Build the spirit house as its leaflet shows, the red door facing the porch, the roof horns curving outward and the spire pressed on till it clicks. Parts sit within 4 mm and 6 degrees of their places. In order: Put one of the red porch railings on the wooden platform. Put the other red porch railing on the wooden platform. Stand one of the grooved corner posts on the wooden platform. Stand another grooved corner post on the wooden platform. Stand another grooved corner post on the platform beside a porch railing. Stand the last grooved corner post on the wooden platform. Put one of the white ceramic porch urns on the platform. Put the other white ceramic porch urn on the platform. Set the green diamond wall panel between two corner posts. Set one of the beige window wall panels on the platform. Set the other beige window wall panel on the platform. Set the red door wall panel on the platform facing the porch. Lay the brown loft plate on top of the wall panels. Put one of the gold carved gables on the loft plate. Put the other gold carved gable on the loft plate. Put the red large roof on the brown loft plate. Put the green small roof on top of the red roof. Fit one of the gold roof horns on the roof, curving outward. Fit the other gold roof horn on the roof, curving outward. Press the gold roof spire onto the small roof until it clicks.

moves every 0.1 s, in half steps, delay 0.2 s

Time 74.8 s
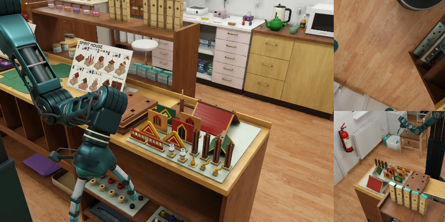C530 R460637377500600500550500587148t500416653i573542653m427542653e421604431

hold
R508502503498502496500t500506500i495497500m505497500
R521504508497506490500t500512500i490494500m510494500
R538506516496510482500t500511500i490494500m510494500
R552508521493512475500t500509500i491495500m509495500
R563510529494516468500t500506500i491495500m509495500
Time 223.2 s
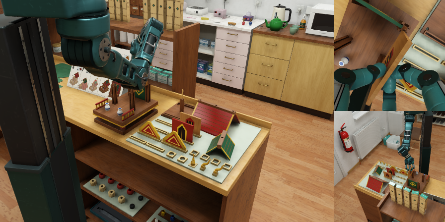C530 R470632566495600505581507442002t500486653i506504651m494504650e470610500

R500500500i490492493m508493494
Ri490492493m508493494
R500502500i490492493m508493494
R500510500i490492493m508493494
R500522500i490492493m508493494
R500534500i490492493m508493494
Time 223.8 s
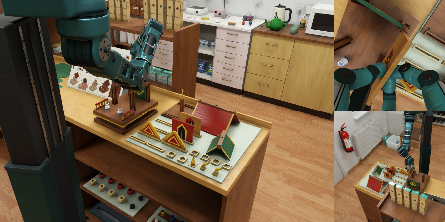C530 R470632566495600505581507442002t500486653i506504651m493504650e470610499

R500540500i490492493m508493494
R500544500i490492493m508493494
R501544497i490492493m508493494
R501544497i491492493m508493494
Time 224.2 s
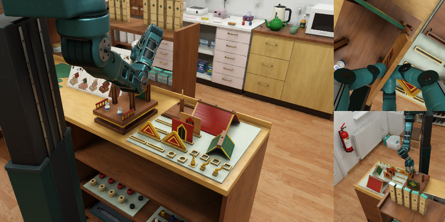C530 R470640566495600505581507442002t500486653i506504651m493504650e469614497

R500544500i491492493m508493494
R500544500502502499500i491492493m508493494
R500540500i491492493m508493494
R500528500i491492494m508493495
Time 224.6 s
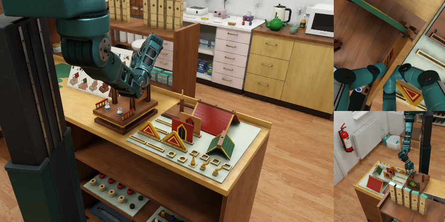C530 R470650566495600505581507442002t500486653i506504651m493504650e468617494

R500516500i491492494m508493495
Ri491492494m508493495
Rt500514492i491492493m508493494
Ri490492493m508493494
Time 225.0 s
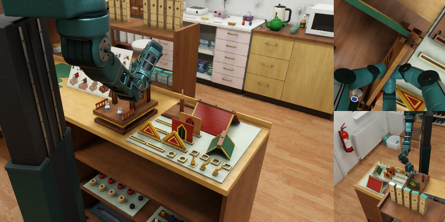C530 R470655566495600505581507441002t500486653i506504651m493504650e467618493

Ri491492493m508493494
Rt500511495i493494495m506495496
Rt500504499i498498499m502498499
Rt500499500i501500500m499500500
R500502500t500499500i501501500m499501500
R500502500t500499499i502501500m498501500
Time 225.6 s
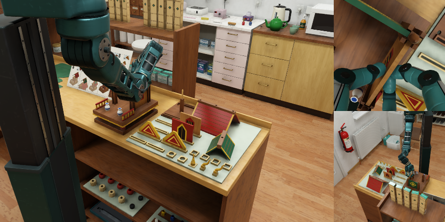C530 R470655566495600506581507441004t500485653i507504651m493504651e467618493

Rt500498499i502501500m498501500
Rt500495499i507504500m493504500
Rt500494500i508505501m492504501
Rt500497500
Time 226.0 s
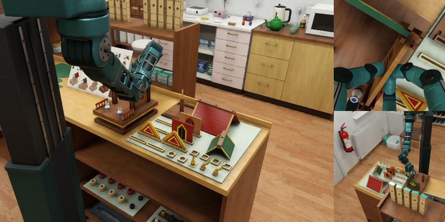C530 R470655566495600505581507441011t500482652i510506651m490506651e467619493

Rt500500501
R500498500t500501500i502501501m498501501
R500488500t500501500
R502476499
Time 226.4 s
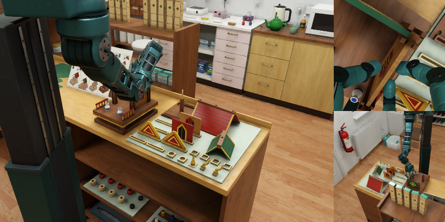C530 R470655566495600505581507441023t500479653i516510652m484509652e467618493

R508456498498504501500
R519446492498510501500
R540460486498520501500
R560486477498530501500
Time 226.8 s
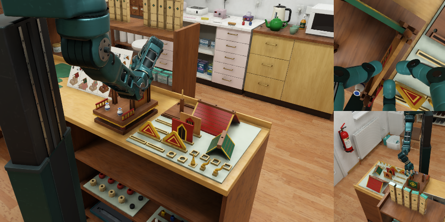C530 R472647566495600505579507439023t500479652i517510652m483510652e469616494

R569502473498536501500
R571508472497538499500
R570510474497536499500
R568510475497536499500
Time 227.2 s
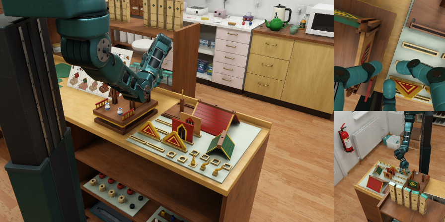C530 R486646560496600505561506421023t500479652i517510652m483510652e474619490

R568510475497536499500
R569510473497536499500
R570510474497536499500
R570510474497536499500
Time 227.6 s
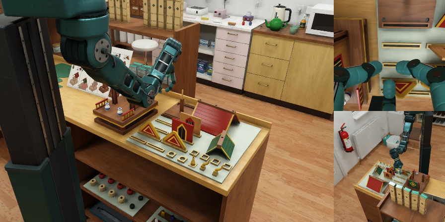C530 R501648555497600504537505407023t500479652i517510652m483510652e479621485

R570510474499536498500
R567510474499536498500
R569510473497536499500
R570510474497536499500
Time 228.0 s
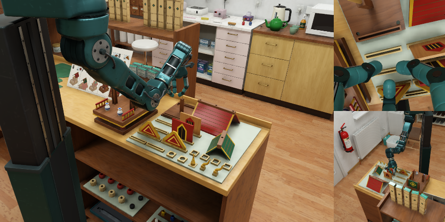C530 R516650549498600503511503401023t500479652i517510652m483510652e483621481

R570510474497536499500
R568510475497536499500
R568510475497536499500
R568510475499536498500
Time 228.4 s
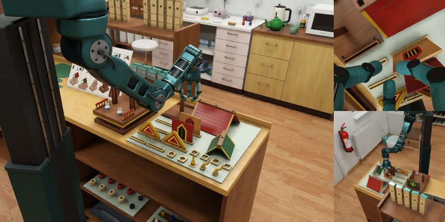C530 R531653543498600501483501401023t500479652i517510652m483510652e489620479

R565508477499534498500
R560508477499530498500
R549506481497526499500
R535504486497520499500
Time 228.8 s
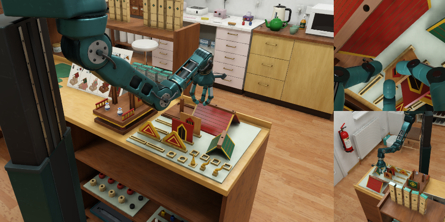C530 R545655538499600501459500409023t500479652i517510652m483510652e494617478

R519502492499510498500
hold
R500500500
hold
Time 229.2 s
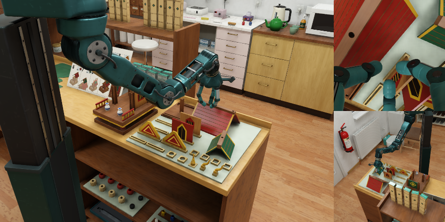C530 R550655536499600500451499413023t500479652i517510652m483510652e496616478

B499500500
B491500496
B476500490
B460501484
B450501479
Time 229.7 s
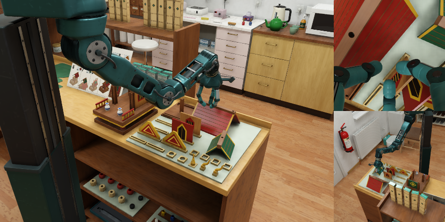C530 R550656535499600500451499413023t500479652i517510652m483510652e492616477

B448501479
R496496500 B453501481
B465501485
B481500493
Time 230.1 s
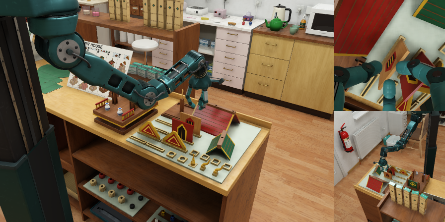C530 R532655531500600500446500416023t500479652i517510652m483510652e473616476

hold
hold
hold
hold
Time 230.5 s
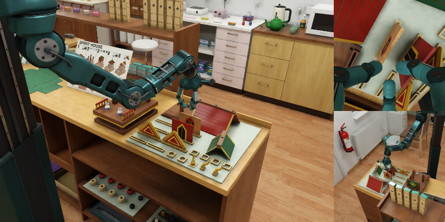C530 R528655530500600500444499417023t500479652i517510652m483510652e469616476

hold
hold
hold
hold
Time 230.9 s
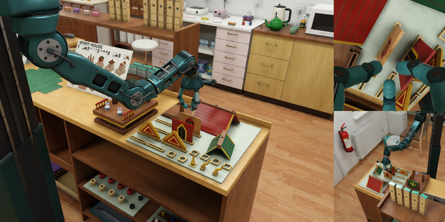C530 R528655530500600500444499417023t500479652i517510652m483510652e469616476

R502514499t500497500i503502500m496502500
R502528499
R502546499i503502500
R502556499502502499500
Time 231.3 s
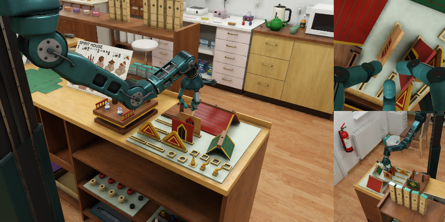C530 R529657529499600500444499417026t500478652i518511652m482511652e469616476

R502554499
R502542499
R500528500
R499518498
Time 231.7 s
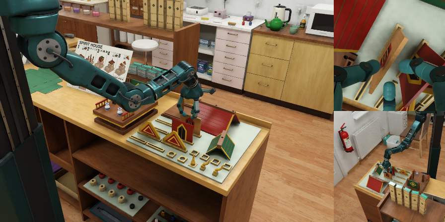C530 R529668529499600500443500418031t500476652i521512652m479512652e467618475

hold
hold
hold
R500500500t500505500i496498500m504498500
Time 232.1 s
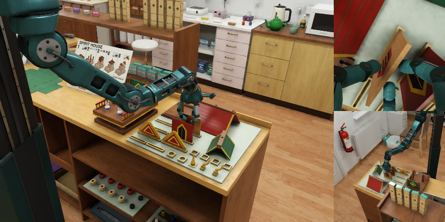C530 R529671529500600500443500418031t500476652i521512652m479512652e467618474

hold
Rt500505500i496497500
Rt500505500i496497500m504498500
Rt500505500i496497500m504498500
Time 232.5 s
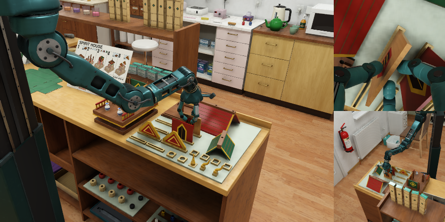C530 R529671529500600500443500418022t500481652i517510653m483510652e467618474

Rt500505500i495497500m504498500
Rt500505500i495497500m504498500
Rt500505500i495497500m504498500
Rt500500499i500500499m504498500
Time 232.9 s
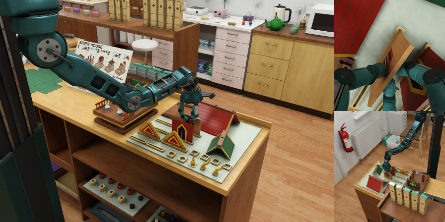C530 R529671529500600500443500418012t500487653i512507653m487508652e467618474

Rt500499499m505497500
Rm505497499
Rm506497499
R500500500t500503499i498499499m503498498
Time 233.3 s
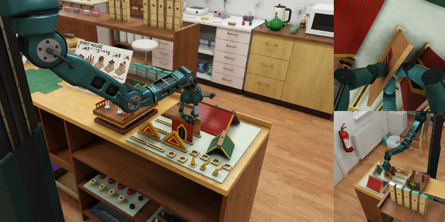C530 R529671529500600500443500418010t500485653i512507652m490506653e467618474

Rt500508496i492496496m508495495
Rt500513494i487493493m512493492
Rt500513493i488493493m514492491
R500494500i491495495
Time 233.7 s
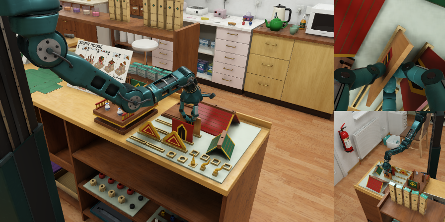C530 R529671529500600500443500418004t500486652i508505650m493504652e467618474

R500482500i493495496m512492493
R500464500i493495496m511492493
R501442502i493495496m511492493
R497422507500496500500i493495495m511492492
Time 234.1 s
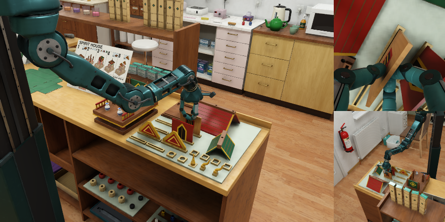C530 R529668529500600500443500418003t500486652i507504650m494504652e467618475

R488406515500492500500i493495495m511492492
R474402522501486502500i493494496m510492493
R457408530501478502500i494494496m510492493
R443422534500472500500i494494496m510491493
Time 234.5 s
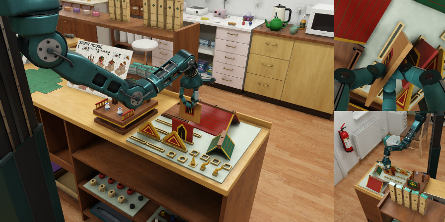C530 R527649532500600501448501415003t500486652i507504650m494504651e469614478

R432440539498466501500i494494496m510491493
R431456540499464503500i494494496m509491493
R431468540501464502500i494494496m509491493
R431474540501462502500i494493496m509490493
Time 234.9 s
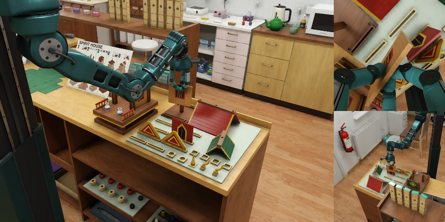C530 R513635540500600501470501405003t500486652i507504650m494504651e467611484

R430476543501462502500i494493496m509490493
R431476544503464501500i494493496m509490493
R431478544503464501500i494493496m508490493
R431478544501464502500i495493496m508490493
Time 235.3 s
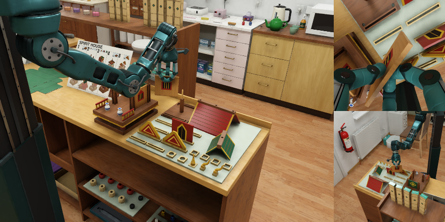C530 R498630550499600502497502400003t500486652i507504650m494504652e463610489

R431476544501462502500t500513493i495493495m508490493
R431476544501464502500i495493496m508489493
R433478543501464502500i495493496m508489493
R431476544503464501500i495493496m508489493
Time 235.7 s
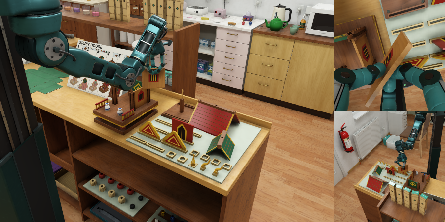C530 R483625559498600502525503403003t500486652i507504650m494504651e458605496

R431476544503464501500i496493496m508489493
R431476544501462502500i496493496m507489493
R431476544501462502500t500514493i496493496m507489493
R431476544501464502500i496493497m507489494
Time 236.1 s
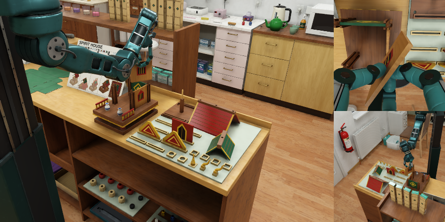C530 R468620569497600503551504414003t500486652i507504650m494504651e453599504

R431476544503464501500i496493497m507489494
R433486543503464501500i496493497m507489494
R436502541503466501500i496492497m507489494
R450522532501474502500i497492497m507489494
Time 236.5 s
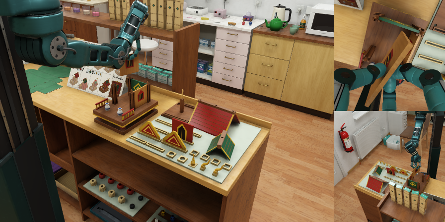C530 R453616579496600503572505431003t500486652i507504650m494504651e447590511

R471542518500484500500i497492497m506489494
R488544508i497492497m506489494
R496534500i497492497m506489494
R502518499i497492497m506489494
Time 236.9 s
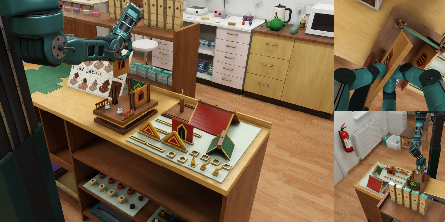C530 R446623584496600502581505441003t500486652i507504650m494504651e443588513

R502508499i497492497m506489494
Ri497492497m506489494
Ri497492497m506489494
Ri498492496m506489494
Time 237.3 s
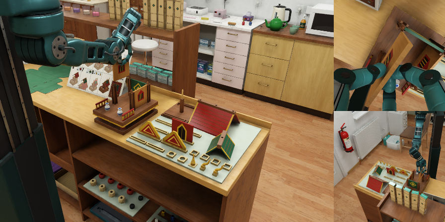C530 R446626584496600502581505441003t500486652i507504650m494504651e443589513

R499500498502498499500i498492496m506489494
R499500498505496497500i498492497m506489494
R499500498505496497500t500514492i498491497m506489494
R499500498505496497500i498491497m506489494
R499500498505496497500i498491497m506489494
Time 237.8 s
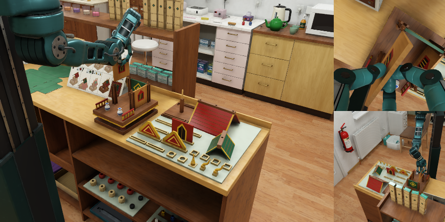C530 R446626584497600505582505443003t500487652i507504649m494504651e442591512

Ri498491498m506489495
Ri498491498m506489495
R500500500i498491497m506489494
R500502500i498491497m506489494
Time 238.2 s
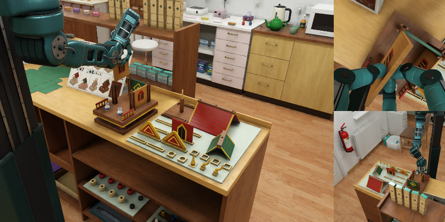C530 R446626584499600507583505445003t500487652i507504650m493504651e442593512

R500506500i498491497m506489494
R500508500i498491497m506489494
R500510500i498491497m506489494
R499510498i499491497m506489494
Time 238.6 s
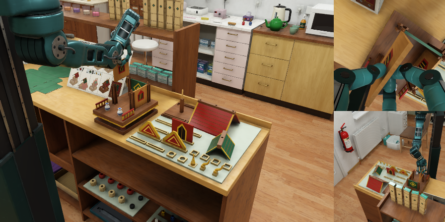C530 R446627584499600507583505445003t500487652i507504650m494504651e442593511

R499510498i499491497m506489494
R500508500t499515492i499491497m506489494
R500508500i498491497m506489494
R500508500i498491497m506489494
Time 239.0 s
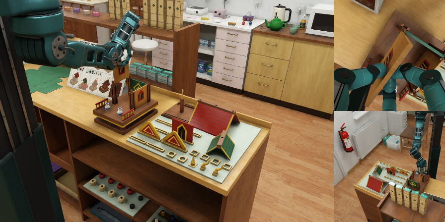C530 R446629584499600507583505445003t500487652i507504650m494504651e442594511

R500510500i499491497m506489494
R500510500i499491497m506489494
R502508499i499491497m506490494
R502506499i499491497m506490494
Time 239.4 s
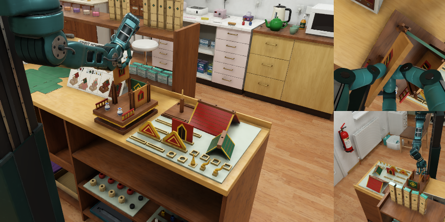C530 R446631584499600507583505445003t500487652i507504650m494504651e442595511

Rt499515492i499491498m506490495
Rt499515492i499491498m506490495
Rt499515492i499491498m506490495
Rt499515492i499491497m506489494
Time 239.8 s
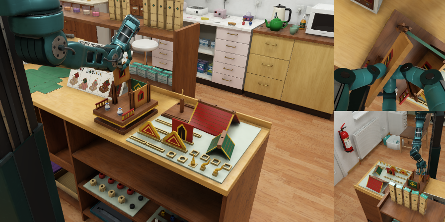C530 R446632584499600507583505445003t500487652i507504650m493504651e442595510

R500506500t499515492i499491497m506489494
R500518500t499515492i499491497m506489494
R500530500t499515492i499491498m506490495
R500538500t499515492i499491498m506490495
R500542500t499515492i499491498m506490495
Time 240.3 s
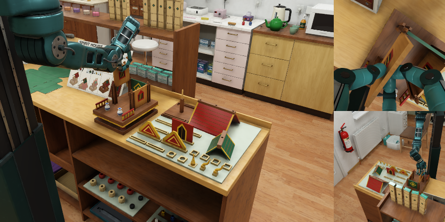C530 R446636584499600507583505444003t500487652i507504650m493504651e442597510

R500544500t499515492i498491497m506489494
R500544500498500501500t499515492i498491497m506489494
R500544500t499515492i498491497m506490494
R500544500t499515492i498491497m506490495
